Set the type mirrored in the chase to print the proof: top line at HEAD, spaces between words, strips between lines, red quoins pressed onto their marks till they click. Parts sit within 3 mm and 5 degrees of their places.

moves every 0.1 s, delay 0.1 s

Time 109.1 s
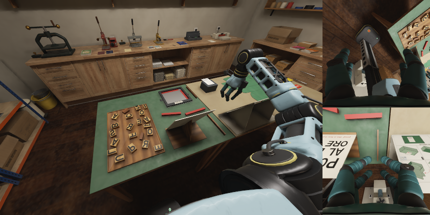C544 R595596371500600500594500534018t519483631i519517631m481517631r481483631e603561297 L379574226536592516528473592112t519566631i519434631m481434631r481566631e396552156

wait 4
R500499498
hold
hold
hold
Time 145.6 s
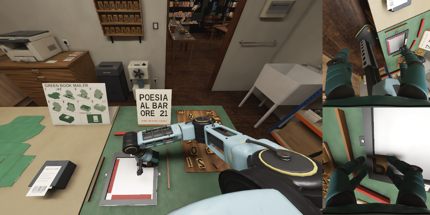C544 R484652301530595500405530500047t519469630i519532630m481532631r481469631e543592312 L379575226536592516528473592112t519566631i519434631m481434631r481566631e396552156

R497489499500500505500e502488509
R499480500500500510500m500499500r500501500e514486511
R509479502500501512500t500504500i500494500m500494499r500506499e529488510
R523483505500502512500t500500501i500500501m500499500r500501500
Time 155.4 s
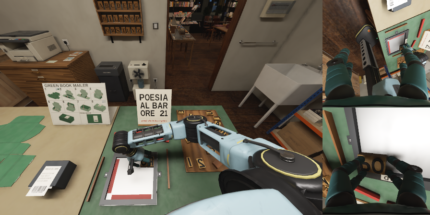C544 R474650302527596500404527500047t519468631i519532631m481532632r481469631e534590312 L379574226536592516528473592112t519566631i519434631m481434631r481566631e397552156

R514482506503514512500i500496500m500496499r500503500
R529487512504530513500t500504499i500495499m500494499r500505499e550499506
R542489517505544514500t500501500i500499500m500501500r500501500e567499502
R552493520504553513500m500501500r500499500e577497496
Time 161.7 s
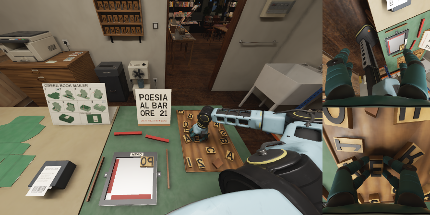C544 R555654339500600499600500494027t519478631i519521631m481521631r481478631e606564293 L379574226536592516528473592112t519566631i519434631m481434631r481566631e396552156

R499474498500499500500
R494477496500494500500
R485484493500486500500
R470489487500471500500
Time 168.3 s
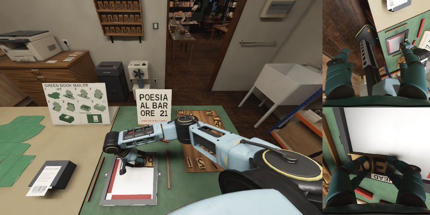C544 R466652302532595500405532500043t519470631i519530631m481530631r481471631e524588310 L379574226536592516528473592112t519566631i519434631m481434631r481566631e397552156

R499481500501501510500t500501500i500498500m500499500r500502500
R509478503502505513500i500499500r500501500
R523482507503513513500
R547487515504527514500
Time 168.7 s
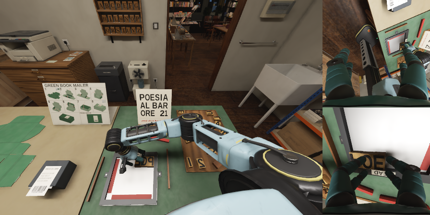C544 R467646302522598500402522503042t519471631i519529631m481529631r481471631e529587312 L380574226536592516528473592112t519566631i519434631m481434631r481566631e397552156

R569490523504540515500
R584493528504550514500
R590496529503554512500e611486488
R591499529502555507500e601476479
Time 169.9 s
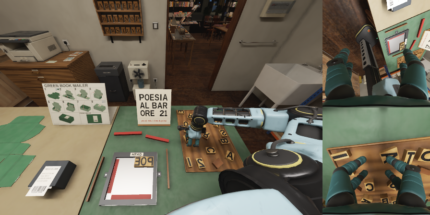C544 R545643329500600500516500599041t519471631i519529631m481529631r481471631e605562295 L379574226536592516528473592112t519566631i519434631m481434631r481566631e396552156

R588499530500554499500
R588501530500554499500
R588503530500554499500
R585505528501552499500
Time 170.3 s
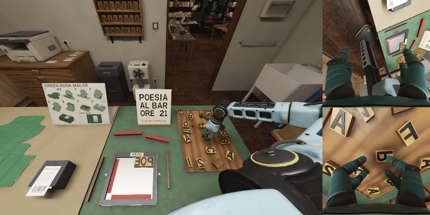C544 R574643339500600499571501570041t519471631i519529631m481529631r481471631e611549287 L379574226536592516528473592112t519566631i519434631m481434631r481566631e396552156

R579506526501548499500
R562507520501538499500
R543506514501527499500
R523504507501515499500
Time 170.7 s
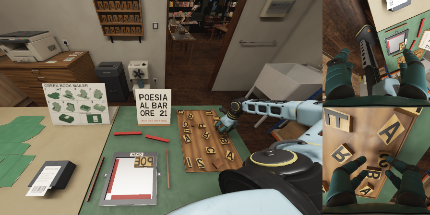C544 R599645347499600500597501525041t519471631i519529631m481529631r481471631e611547285 L379574226536592516528473592112t519566631i519434631m481434631r481566631e396552156

hold
hold
R500500499
hold
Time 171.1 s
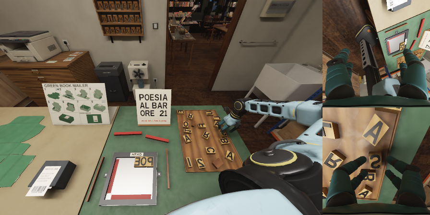C544 R603646349500600500599500516041t519471631i519529631m481529631r481471631e611548286 L379574226536592516528473592112t519566631i519434631m481434631r481566631e396552156

hold
hold
hold
R498500499
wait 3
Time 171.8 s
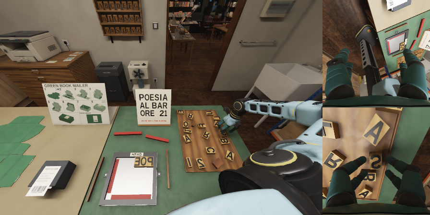C544 R602646349500600500599500516041t519471631i519529631m481529631r481471631e611548286 L379574226536592516528473592112t519566631i519434631m481434631r481566631e396552156

hold
R500507500500499500500
R499514500500498500500
R499519500
R499518500500498500500t500504500i500495500m500495500r500505500
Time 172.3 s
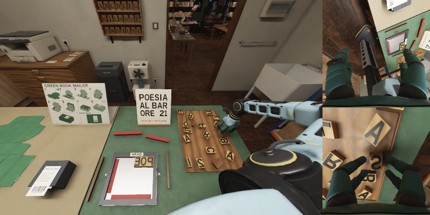C544 R602648349500600500599500517041t519471631i519529631m481529631r481471631e611549287 L379574226536592516528473592112t519566631i519434631m481434631r481566631e396552156

R501513500
R500509500t500505500i500495500m500495500r500505500
R501504499500500500500t500504500i500495500m500495500r500505500
R500502499t500504500i500495500m500495500r500505500
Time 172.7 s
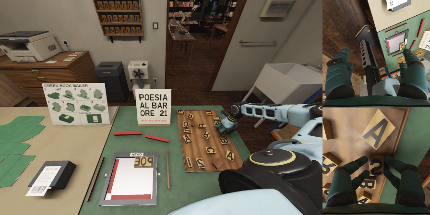C544 R602653349500600500598500518033t519475631i519525631m481525631r481476631e610552288 L379574226536592516528473592112t519566631i519434631m481434631r481566631e396552156

Rt500501500i500497499m500497499r500503499
Rt500505499i500492498m500492498r500508498
Rt500508497i500486495m500486495r500514495
Rt500509497i500485495m500485495r500515495
R500497499
R500491499
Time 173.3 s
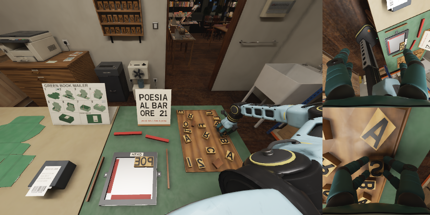C544 R602654349500600500598500518029t519477630i519523631m481523631r481478631e610553289 L379574226536592516528473592112t519566631i519434631m481434631r481566631e396552156

R500483499
R500476499
R496472498500497500500
R486473496500490500500
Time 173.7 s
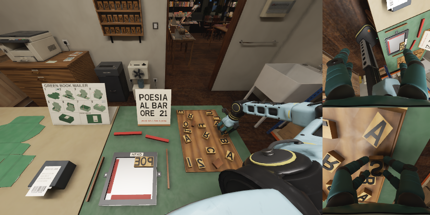C544 R602649349500600500598500518029t519477630i519523631m481523631r481478631e610550287 L379574226536592516528473592112t519566631i519434631m481434631r481566631e396552156

R468474491500478500500
R446476485500462500500e503491492
R428481480499450501500e502499496
R418488478499442501500
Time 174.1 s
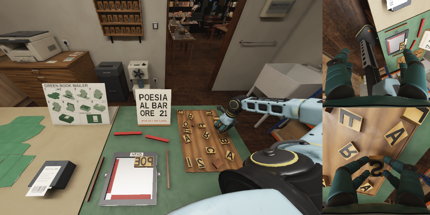C544 R590640346501600500589499545029t519477630i519523631m481523631r481478631e611545285 L379574226535592516528473592112t519566631i519434631m481434631r481566631e395552156

R414495477499440501500
R414498477500439501500
R414499477500440501500
R414499476500440501500
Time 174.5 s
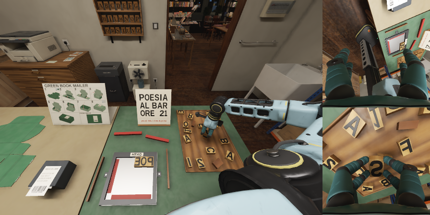C544 R562638339500600500541500591029t519477630i519523631m481523631r481478631e610550288 L379574226536592516528473592112t519566631i519434631m481434631r481566631e396552156

R414499476500440501500
R414499476500440501500
R415499477500440501500
R415500477500440501500e446546537
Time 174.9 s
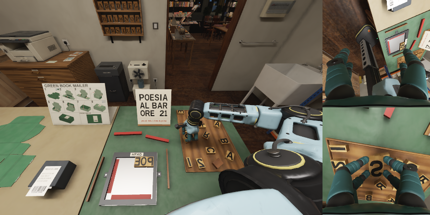C544 R534638331500600500473500596029t519477630i519523631m481523631r481478631e603564298 L379574226535592516528473592112t519566631i519434631m481434631r481566631e396552156

R415500477500440501500e438540536
R415499476500440501500
R417499476500441501500
R420499477500444501500
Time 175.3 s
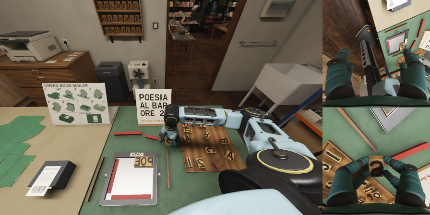C544 R506638324500600499418500557029t519477630i519523631m481523631r481478631e584578310 L379574226535592516528473592112t519566631i519434631m481434631r481566631e396552156

R432499481501452501500
R449499485501464501500
R470499490501477501500
R486499495
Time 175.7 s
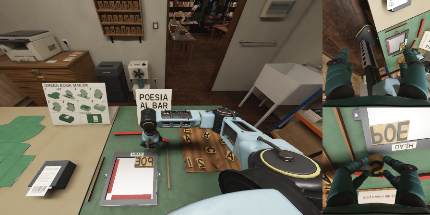C544 R484638318500600500400500507029t519477630i519523631m481523631r481478631e562584316 L379574226536592516528473592112t519566631i519434631m481434631r481566631e397552156

R496499498500496501500
hold
hold
hold
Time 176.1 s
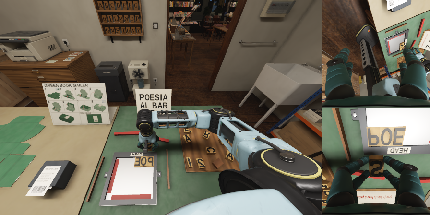C544 R481638317500600500400500501029t519477630i519523631m481523631r481478631e558584317 L379574226536592516528473592112t519566631i519434631m481434631r481566631e396552156

R501500499500500500500
hold
B498503500
R502499500 B494513501
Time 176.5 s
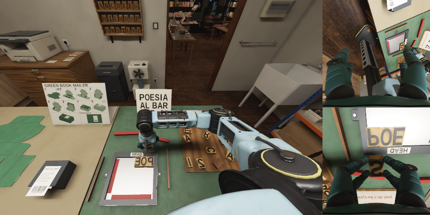C544 R481638317500600500400500501029t519477630i519523631m481523631r481478631e558584317 L379574226536592516528473592112t519566631i519434631m481434631r481566631e396552156

B488527502
B482540502
B478548503
B477550503
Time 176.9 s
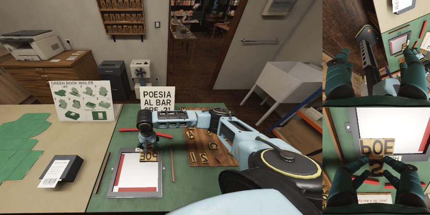C544 R481638316500600499400500501029t519477630i519523631m481523631r481478631e559584317 L379574225535592516528473592112t519566631i519434631m481434631r481566631e397552156

B478547503
B482540502
B488528502
B494513501
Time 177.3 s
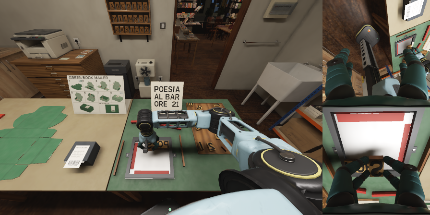C544 R482638318500600500400500501029t519477630i519523631m481523631r481478631e561584319 L380575227536592516528473592112t519566631i519434631m481434631r481566631e399552159

hold
hold
hold
hold
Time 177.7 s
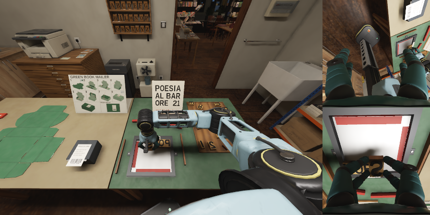C544 R482638317500600500400500501029t519477630i519523631m481523631r481478631e558584316 L380574226535592516528473592112t519566631i519434631m481434631r481566631e396552156

hold
hold
hold
hold
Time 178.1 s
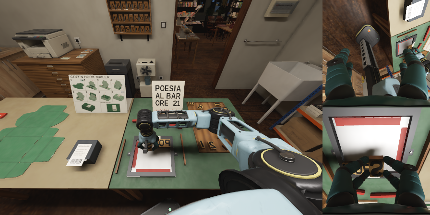C544 R482638317500600500400500501029t519477630i519523631m481523631r481478631e558584317 L379575226536592516528473592112t519566631i519434631m481434631r481566631e397552156

hold
hold
hold
R496504508
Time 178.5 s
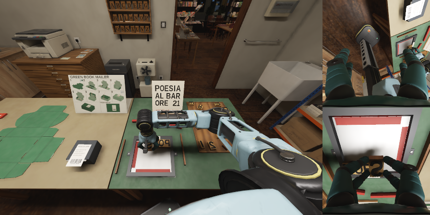C544 R481638317500600500400500501029t519477630i519523631m481523631r481478631e558584317 L379574226536592516528473592112t519566631i519434631m481434631r481566631e396552156

R492511517
R488520526
R487527529
R490528522
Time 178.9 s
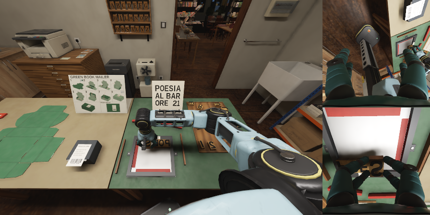C544 R478642323500600499400500501029t519477630i519523631m481523631r481478631e555585317 L379574226536592516528473592112t519566631i519434631m481434631r481566631e396552156

R495525512
R499521503
R501517500
R502513501
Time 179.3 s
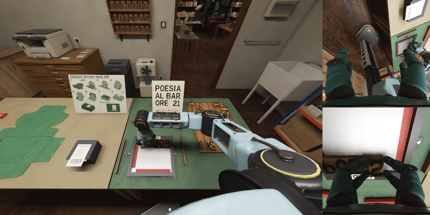C544 R476651327500600499400500501029t519477630i519523631m481523631r481478631e551587316 L379574226536592516528473592112t519566631i519434631m481434631r481566631e397552156

R501509503t500506499i500489497m500489497r500511497
R501505503t500502499i500496499m500496499r500504499
Rt500499500i500501500m500501500r500499500
Rt500498500i500502500m500502500r500498500
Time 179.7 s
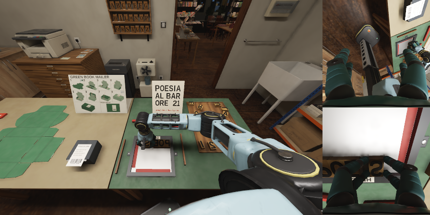C544 R476654328500600500400500501030t519477631i519523631m481523631r481477631e551588315 L379574226536592516528473592112t519566631i519434631m481434631r481566631e396552156

R501500500501500499500t500499500i500501500m500501500r500499500
R500498500500500491500t500498500i500502500m500502500r500498500
R498496500500500482500t500495500i500505500m500505500r500495500
R498494499500500475500i500505500m500505500r500495500
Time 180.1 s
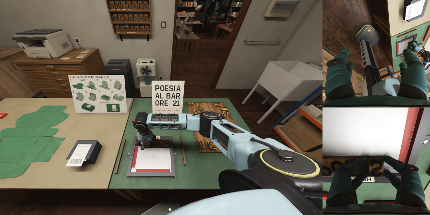C544 R476654329505600500400505501035t519474631i519525631m481525631r481475631e549588315 L379574226536592516528473592112t519566631i519434631m481434631r481566631e396552156

R499493499500500475500i500504500r500496500
R504494499500500482500r500497500
R511496499t500499500
R516498499i500501500
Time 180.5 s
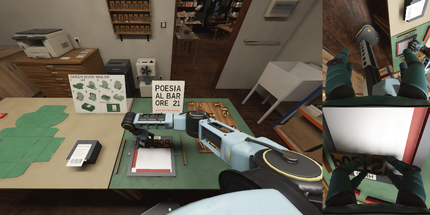C544 R477652328530595499405530501043t519470631i519530631m481530631r481470631e536586314 L379575226536592516528473592112t519566631i519434631m481434631r481566631e397552156

R519500499m500501500
R515500499
R511500500
hold
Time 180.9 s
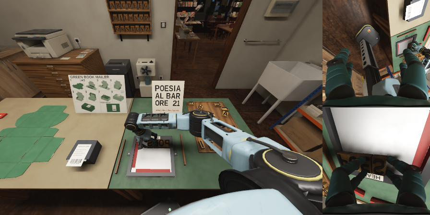C544 R481652328531595500405531501044t519470631i519530631m481530631r481470631e538586315 L379574226536592516528473592112t519566631i519434631m481434631r481566631e396552156

hold
hold
hold
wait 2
R502500500
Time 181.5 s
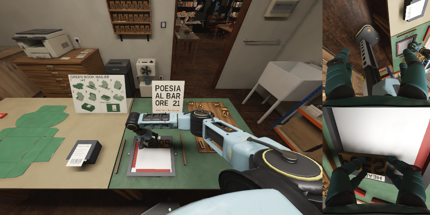C544 R482652328531595499405531501044t519470631i519531631m481531631r481470631e540586315 L379574226536592516528473592112t519566631i519434631m481434631r481566631e396552156

R503499500
hold
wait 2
R499500499
R497498499m500498500
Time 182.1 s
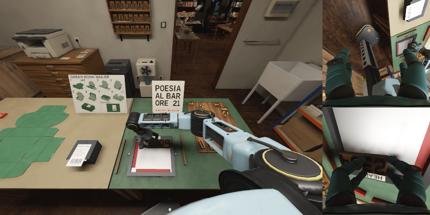C544 R483652328531595499405531501045t519470631i519531631m481532631r481470631e540586315 L379574226536592516528473592112t519566631i519434631m481434631r481566631e397552156

R497489499501500505500
R499480500501500510500t500504500i500495500m500495500r500505500
R509479500500500513500m500495500
R523483500500499513500t500504500i500495500m500495500r500505500e545493506
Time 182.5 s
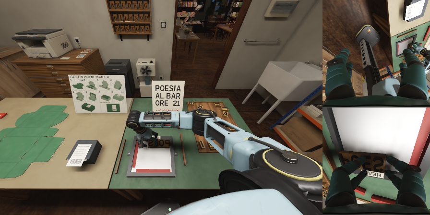C544 R482648328525597500403525501041t519472631i519529631m481529631r481471631e542586316 L379574226536592516528473592112t519566631i519434631m481434631r481566631e397552156

R548487500499498514500t500504500i500495500m500495500r500505500e570490501
R569490499499497515500t500504500i500495500m500496500r500504500
R584493499499496514500t500501500i500497499
R590496499499496512500t500504499i500492498m500492498r500508498
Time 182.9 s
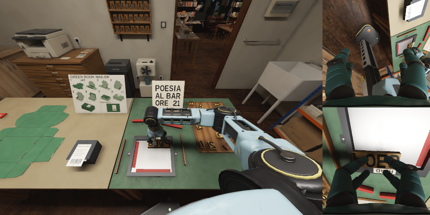C544 R496644328508600501400508498031t519477631i519523631m481523631r481477631e563583316 L379574226536592516528473592112t519566631i519434631m481434631r481566631e397552156

R591498499499496507500t500501500i500497499m500498499r500502499
R590500499499495503500t500504499i500493498m500493498r500507498
R589502499499495500500t500500501i500500501m500499500r500501500
R589504499499495499500i500503501m500503501r500497501
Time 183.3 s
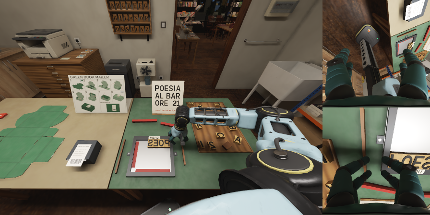C544 R525643328499600501400499493023t519479630i519518629m481518629r481482630e593572306 L379574226536592516528473592112t519566631i519434631m481434631r481566631e396552156

R586506499499496499500
R580507499500497500500i500503501
R564506499500497500500
R545505500
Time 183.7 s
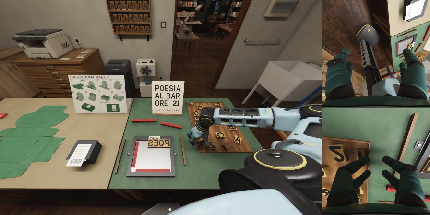C544 R552645328499600500401499488027t519478631i519521631m481521631r481479631e608556292 L379574226536592516528473592112t519566631i519434631m481434631r481566631e396552156

R525503500
hold
hold
hold
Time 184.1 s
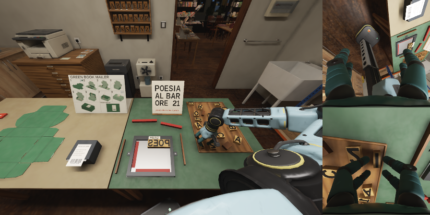C544 R561646328499600500401499487027t519478631i519522631m481522631r481478631e611550287 L379574226536592516528473592112t519566631i519434631m481434631r481566631e396552156

hold
hold
hold
R499500499
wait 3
